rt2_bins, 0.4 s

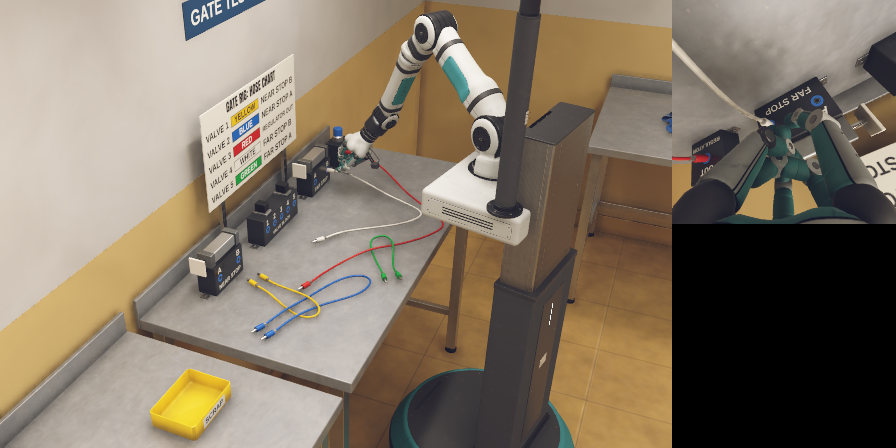R 683 -130 947, 56 23 -79, 74 30 61, 18, tips 0 22 111, 14 -4 146, -15 -16 85, 3 -6 129, -14 -4 146. Base. Camera -714 1765 2131, 51 -69 -52, -80 -60 0

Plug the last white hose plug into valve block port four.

0 98 182 131 127 131 183 205 128 128 128 128 128 128 128 128 128 128 128 128 128 128 128 128 128 128
